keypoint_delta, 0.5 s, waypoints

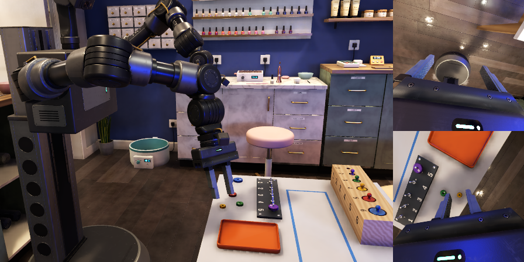R 60 387 764, 19 94 -29, -85 1 -52, 35. L 17 301 1189, 0 100 0, -17 0 -99, 110. Camera 1182, -1 28 96, 100 2 0

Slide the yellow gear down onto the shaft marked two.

R501530500492501494509500505 L500500500
